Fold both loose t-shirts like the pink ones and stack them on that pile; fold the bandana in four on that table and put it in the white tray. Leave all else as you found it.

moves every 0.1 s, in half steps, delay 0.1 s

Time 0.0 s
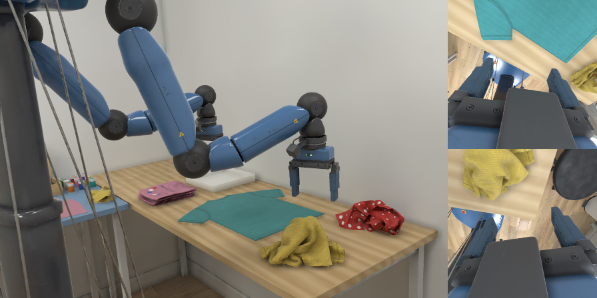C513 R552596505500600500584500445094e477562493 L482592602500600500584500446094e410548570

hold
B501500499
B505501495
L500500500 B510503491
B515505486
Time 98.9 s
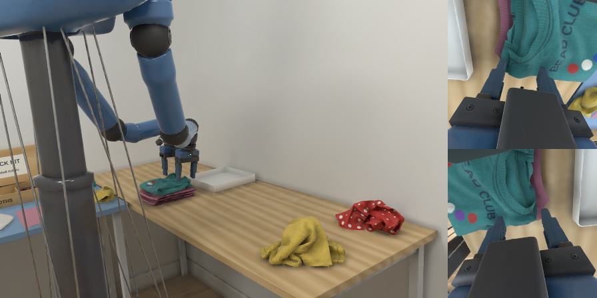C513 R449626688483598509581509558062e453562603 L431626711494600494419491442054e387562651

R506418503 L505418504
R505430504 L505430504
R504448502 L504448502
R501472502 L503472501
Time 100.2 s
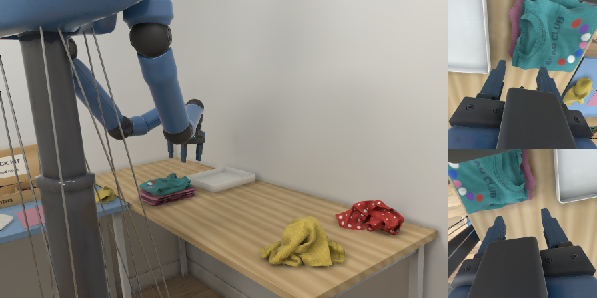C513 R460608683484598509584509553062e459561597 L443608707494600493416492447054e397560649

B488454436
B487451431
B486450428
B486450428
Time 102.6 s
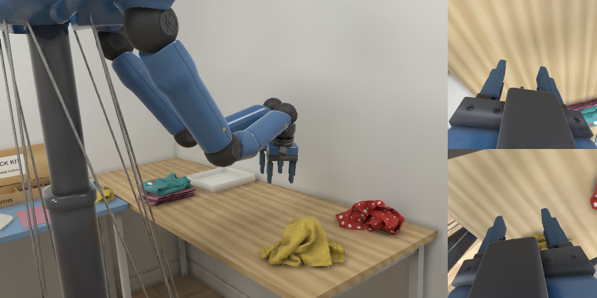C513 R540608582491598516599508506062e495561512 L535607613492600498401492491054e465562588

R539500449497482495500 L479500461502468499500
R539502449495482496500 L479502461502466499500
R537500453496480498500 L481502460500466500500
R536500455498480497500 L481502460500468500500
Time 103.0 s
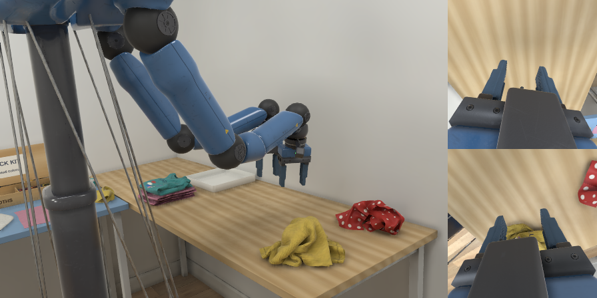C513 R549608571492599513598506520059e498561508 L531608604493600498406493468051e460565583

R535500454497480495497 L483504456502468499500
R534502455495482496500 L485504455502468499497
R533500457496482498500 L487504454502468499500
R531500458498480497500 L485506455501466497500
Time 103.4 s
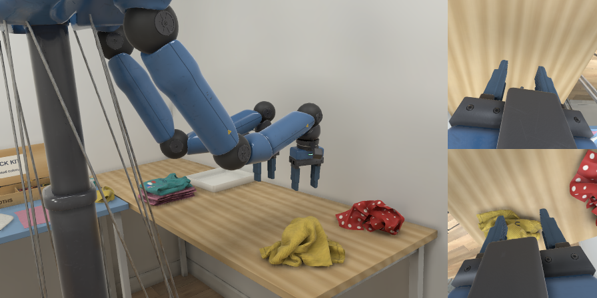C513 R557608561492599510594504534056e501561505 L527608595495600498417494445048e455568579

R529500459497480495500 L488506456501466497500
R529502462497482495500 L490506455502468499500
R527502463498482497500 L490506455502468499500
R525502464496480498497 L490508452500468500497
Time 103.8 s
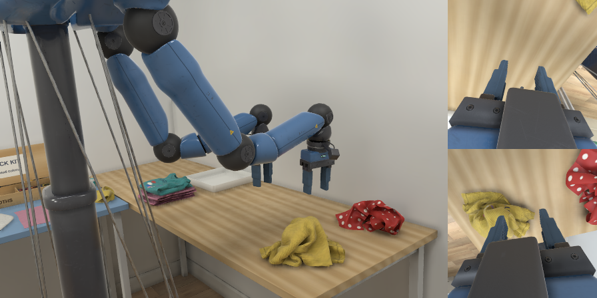C513 R564608552494600507588502548056e503561502 L525610585497600498433496426048e450570576

R525500467495480496500 L492508451500468500500
R525500467497482495500 L490510452502468499500
R523502468498482497500 L490510452502466499500
R519502470498482497500 L495510452501466497500
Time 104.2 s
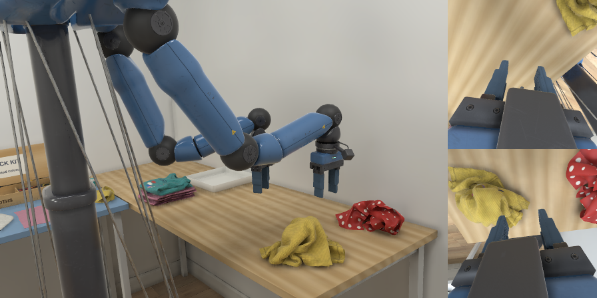C513 R570608545496600504580501561053e505561500 L523612574498600499454498411045e446572573

R520502472497482495500 L495510452501468497500
R520504474497480495497 L494512450502468499496
R518504475496480498500 L494512450502468499500
R517504474496482498500 L494514450500468500500
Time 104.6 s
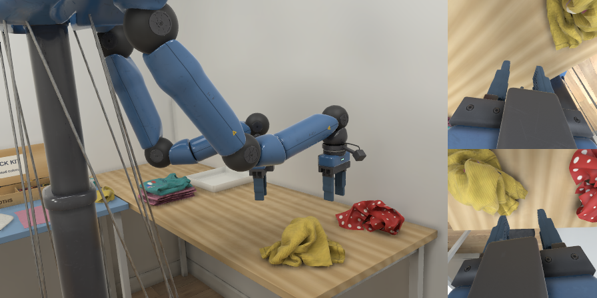C513 R574609538499600501570500572050e506561498 L522614563500600500478500402041e444572570

R513514474498480497500 L497522448500468500500
R505530474501478497500 L499532447499468498500
R496550470500478500500 L501546446499470498500
R488566468500480500500 L502558445500470500500
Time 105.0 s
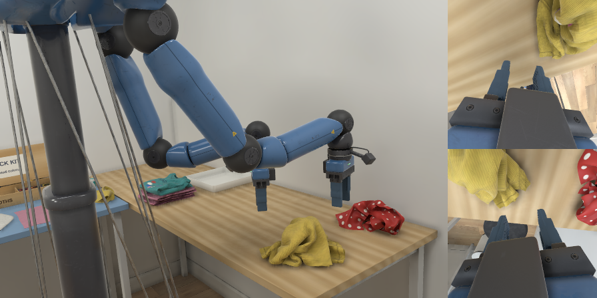C513 R577613532500600500558500582050e506562496 L521619552500600500502500400041e443572567

R486570469500482500500 L503558447500472500500
R485564471500484500500 L505554453499476498500
R488548479500486500500 L503542466499482498500
R490534487500490500500 L503526477498488501500
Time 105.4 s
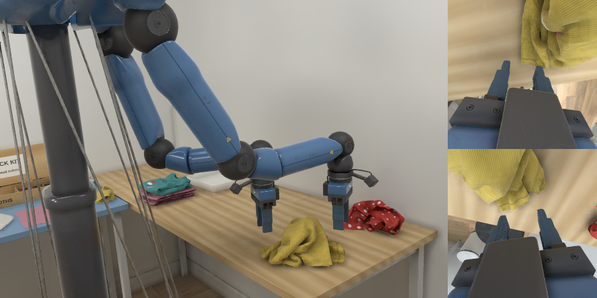C513 R574628526500600500545500589050e502565492 L522632540500600501523501403041e445572564

R495516496 L501512490
hold
hold
hold
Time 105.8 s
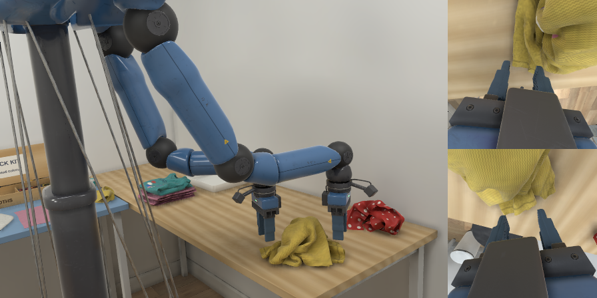C513 R573632524500600500541500591050e501566491 L522636537500600500529500404041e447571562

R499506498500496500500 L499504498
R500514496500490500500 L501510497
R500522496500486500500 L501516495
R500528496501482497500 L501522495
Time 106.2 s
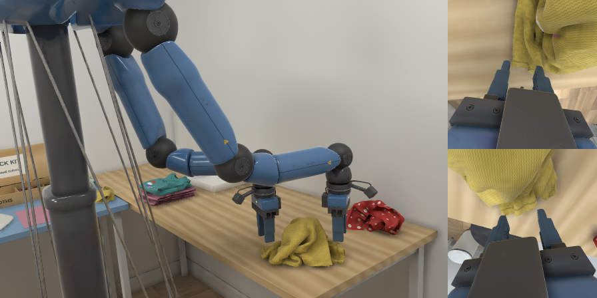C513 R573634524500600500538500593050e501566491 L522637537500600500528500404041e447571562

R499532494499480498500 L501522495
R499532494500480500500 L501522495501500497500
R500528496500482500500 L501520495
R498524497500484500500 L501516497
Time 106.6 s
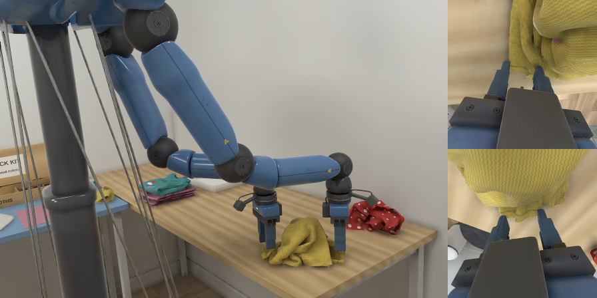C513 R573641522500600500524500597050e501565491 L522642536500600500528500404041e448571562

R499516498500488500500 L501512497
R499510498502492499500 L501508497
R499506498 L500504500
R500502500
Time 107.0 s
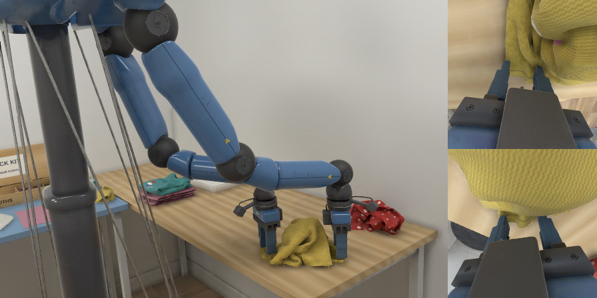C513 R573645522500600500515500599050e502565491 L523645535501600500528500404041e449570561

hold
hold
hold
R500502500 L500502500
R500504500
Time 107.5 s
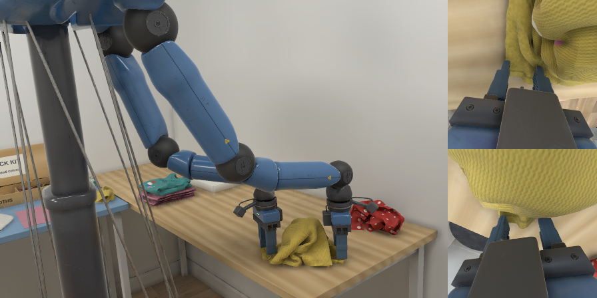C513 R573645522501600500514499599050e502565490 L523645535501600500528500404041e449570561

R499504498 L500502500
R499504498 L500502500
R500504500 L499502498
R501504502 L499504498
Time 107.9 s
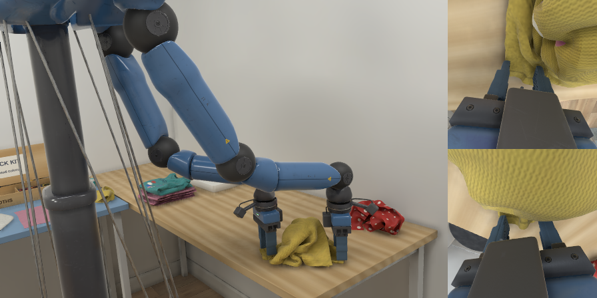C513 R573646522500600500514500599050e502565490 L523646535501600500528500404041e449570561

R500504500
R500504500
hold
hold
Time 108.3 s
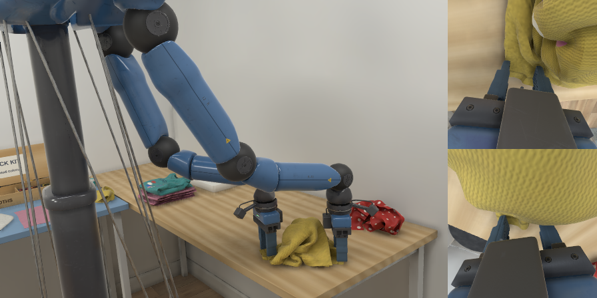C513 R573647522501600500514500599050e503565491 L523646535501600500528500404041e449570561

hold
R498502501500500500490 L498502501500500500491
R500504500500500500490 L498504501
R500502500500500500490 L500506500
R499504498 L500506500
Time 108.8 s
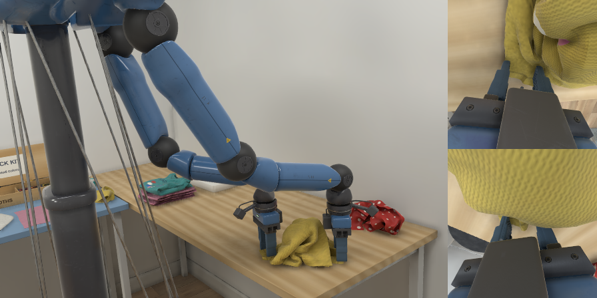C513 R573648522501600500514500599040e503565491 L523647535501600500528500404038e449570561

L500504500500500500503
hold
R500506500498500501493 L501506502501500502496
hold
hold
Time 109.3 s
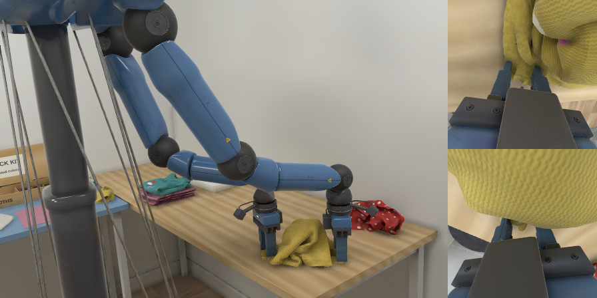C513 R573648522501600500514500599040e503564491 L523647535501600500528500404035e449570561

R499506498500500500504
hold
L500506500500498500490
hold
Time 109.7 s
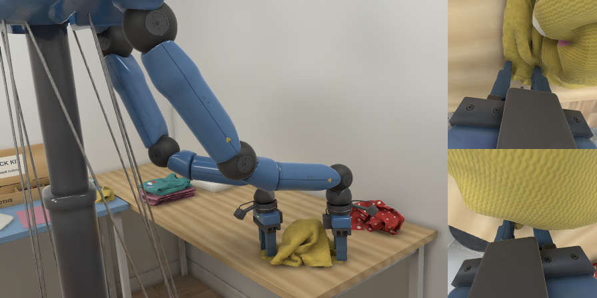C513 R573648522501600500514500599033e503564491 L523647535501600500528500404035e449570561

R498508501 L500504500501500502500
L499506503501500502497
R499508498 L499506503501500502504
R499506498
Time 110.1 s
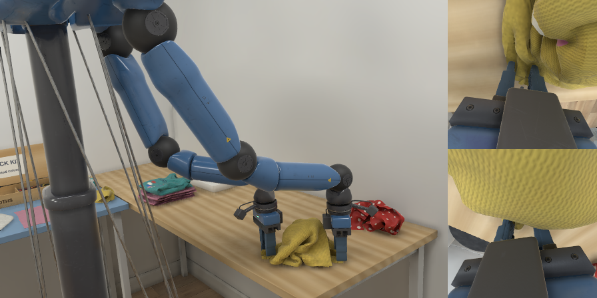C513 R573648522501600500514500599034e503564491 L523647535501600500529499404027e449570561

hold
R499508498501500502490 L500506500500500500490
R499508498501500502490 L500506500500500500490
R499506498500500500490 L500506500501500502490
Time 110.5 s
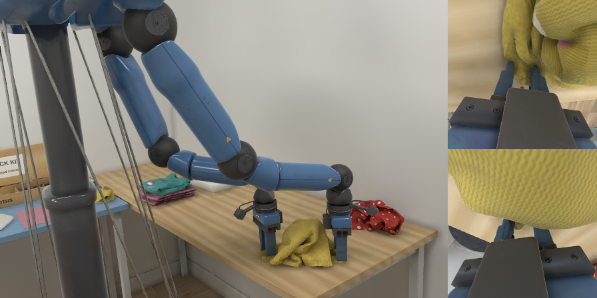C513 R573648522500600500514500599034e503564491 L523647535501600499529499404030e449570561

hold
R500508500
R498508501500500500504 L498508501503500501504
R497508499500500500495 L499508503501500502497
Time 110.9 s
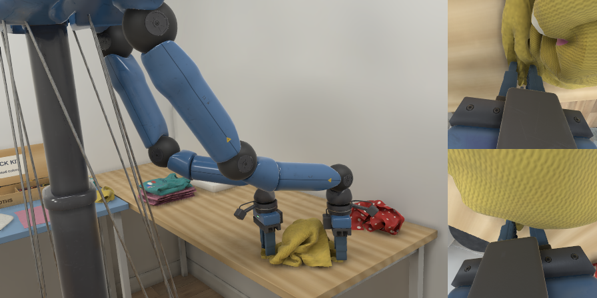C513 R573648522501600500514500599025e503564491 L523647535501600500529499404020e449570561

hold
hold
R499508498501500502490
hold
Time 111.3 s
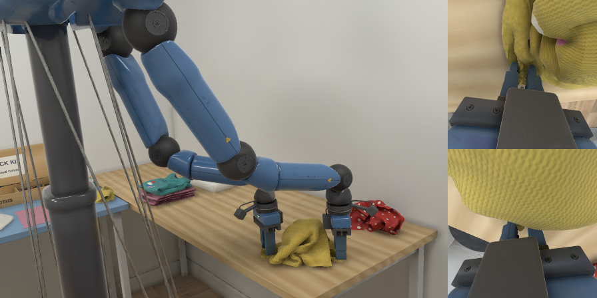C513 R573648522501600500514500599019e503564491 L523647535501600500529499404017e449570561

R500506500500500500503
R500508500500500500494 L498508501501500502492
hold
R499508498500500500493
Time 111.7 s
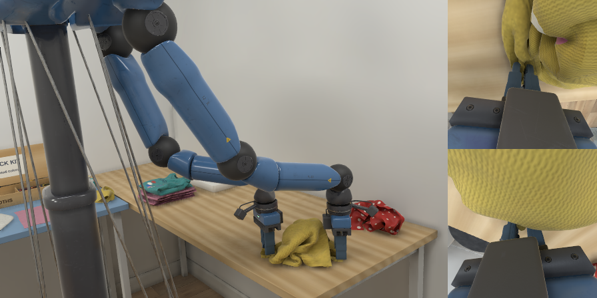C513 R573648522501600500515500599020e503564491 L523647535501600500529499404009e449570561

R499506498
R497508499500500500496 L498506504501500502497
L498508504
L498508501500500500503
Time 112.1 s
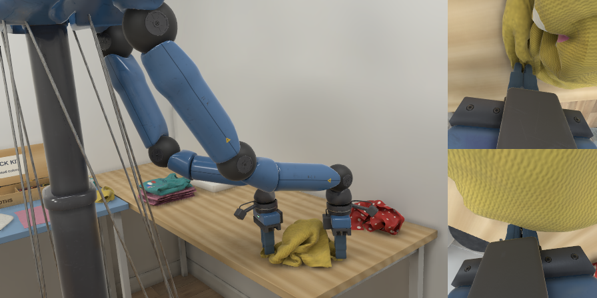C513 R573648522501600500515500599007e503565491 L523647535501600500529500404005e449570561

R500506500
L498508501501500502495
R500508500
L498506501
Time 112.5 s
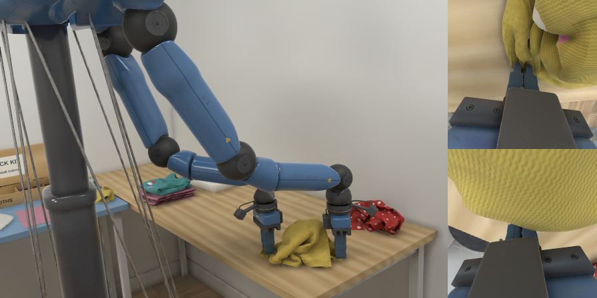C513 R573648522501600500515500599007e503565491 L523647535501600500529500404006e449570561

hold
L499508503
R499506498
hold
R500508500500500500495
hold
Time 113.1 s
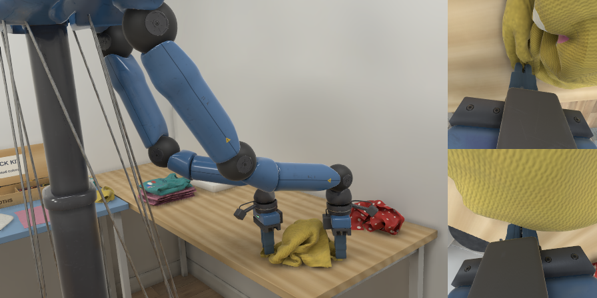C513 R573648522501600500515500599007e503565491 L523647535501600500529499404003e449570561

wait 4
R499506498
hold
R500508500
hold
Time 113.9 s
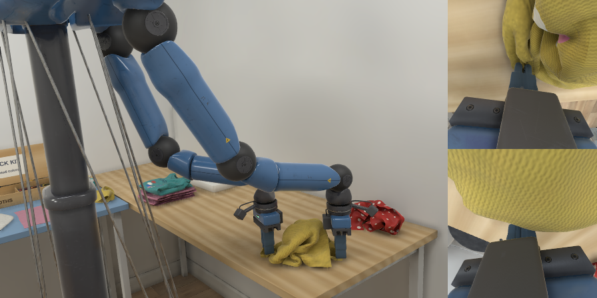C513 R573648522501600500515500599004e503565491 L523647535501600500529500404003e449570561

hold
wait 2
R502500503501504502500 L498502513501506502500
R507490508501506502500 L497492527503512501500
R514478512501510502500 L498480540503520501500
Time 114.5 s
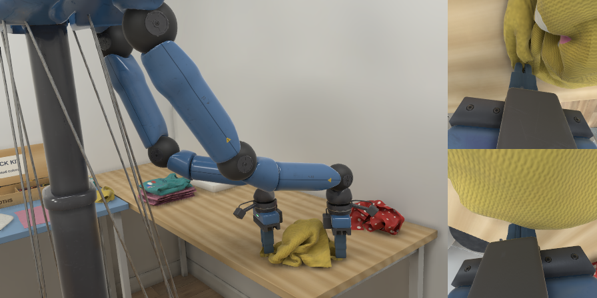C513 R573647522501600501516499599004e503564491 L523647537501600500525500403003e449570561

R516468516502514499500 L497470550503526501500
R517462518502516499500 L498466555503526501500
R514462515503516501500 L498466555503528501500
R513462513503514501500 L498464552503528501500
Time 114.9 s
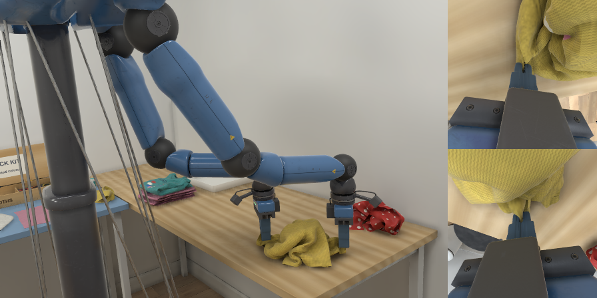C513 R577640526501600502527498596004e505563492 L522640548500600502507502400003e445572565

R512464512503514501500 L498466552504528502500
R510464513502514499500 L498464552505526501500
R507464512503514498500 L497464553506524499500
R503462510505514497500 L496464551507524496500
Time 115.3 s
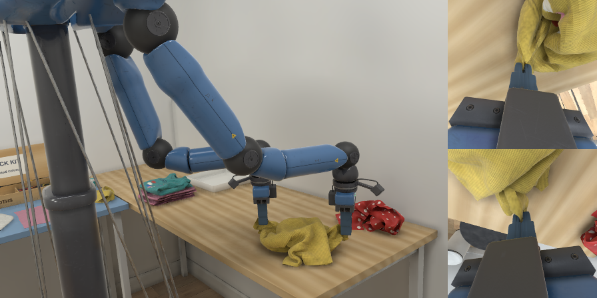C513 R579632529501600504537496593004e507562493 L522632559501600504486504401003e443573568

R503462510509514495500 L496462551508522498500
R502462511510514494500 L498462552510520497500
R501462509509514495500 L498462552509520495500
R503462510509514495500 L497462550509520495500
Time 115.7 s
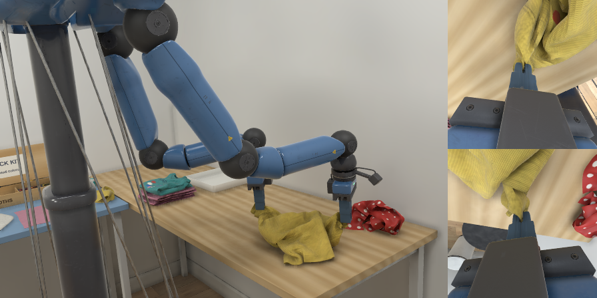C513 R580624531506599510546489588004e504564492 L521624571505599510470511405003e440574570

R504462511509512495500 L498462552510518497500
R502462511509512495500 L497462550510518497500
R502460511510512494500 L496460551510520494500
R500460512510514494500 L496460551510520494500
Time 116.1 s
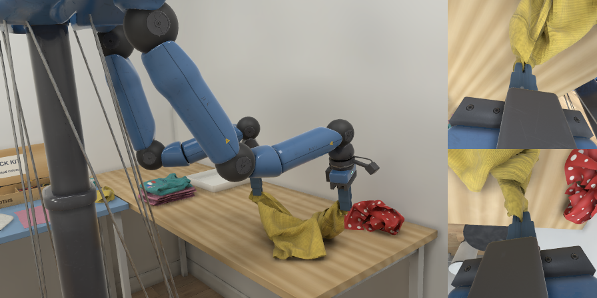C513 R581615533511598515554481582004e502565491 L521615583510598515457518412003e437574572

R499458510508514493500 L496460549510520497500
R499460510508512493500 L496460549510520497500
R500460512510512494500 L496458549509520495500
R499458510510514494500 L496458549509518495500
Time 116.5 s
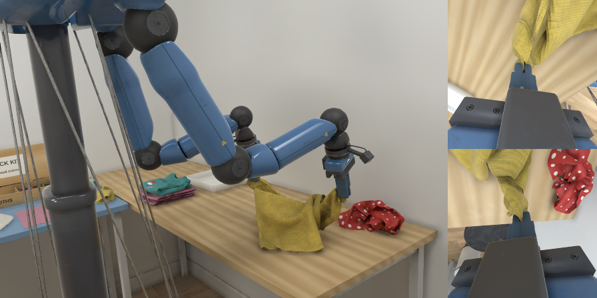C513 R580606536518596521560473575004e499566490 L520606594516597520445526421003e435574573

R499458510509514495500 L496460549510518497500
R496464509507512496500 L497462541510518497500
R498468508507510496500 L498466536507516496500
R499476505507506496500 L497474527505512497500
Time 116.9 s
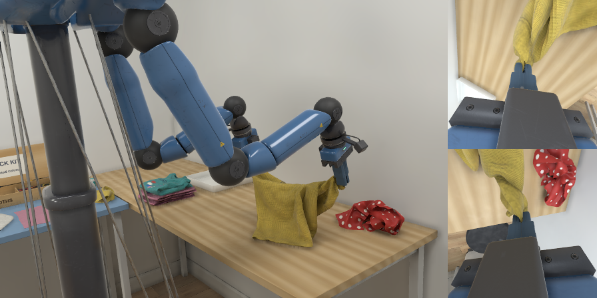C513 R580597538524594525566466567004e498567490 L519597604522595523435532431003e434575575

R499482503505504497500 L497484518505508497500
L499492510
R500496500
hold
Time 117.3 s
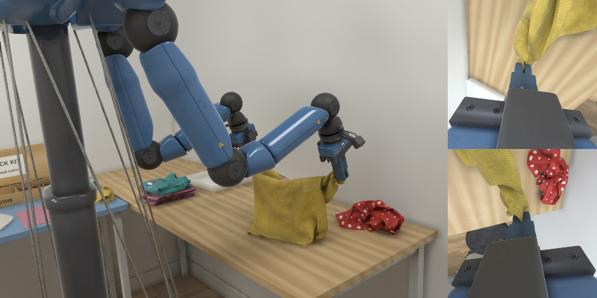C513 R580594538526593527567463564004e497568490 L519594607525594524433535435003e434575575

hold
hold
hold
hold
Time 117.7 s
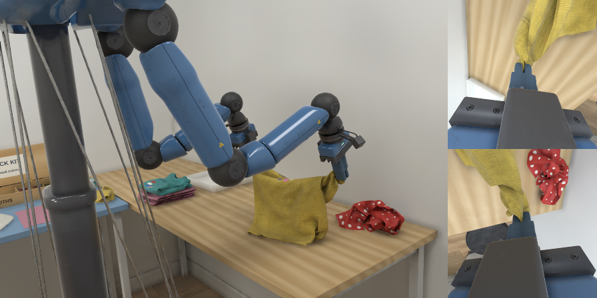C513 R580594538526593527567463564004e497567490 L519595607525594524433535435003e434575575

hold
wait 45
R499486505502502496500 L497484511502502499500
R497470511504504495500 L494468525504502495500
R497454518507504491500 L494454541507504491500
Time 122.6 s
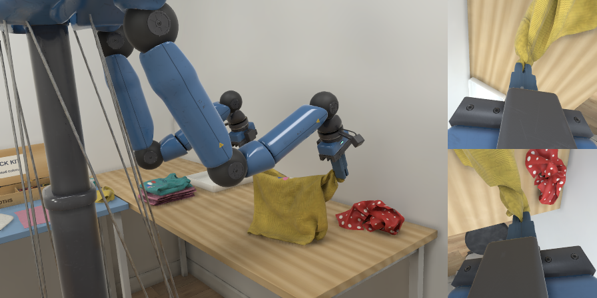C513 R580592539528592527567461563004e497568490 L518592609526593525432536436003e434575576

R500444523508504490500 L493444551510504489500
R501442530510504489500 L494440557512504488500
R505442532509506488500 L498442559512504488500
R507446531509506488500 L500446558512504488500
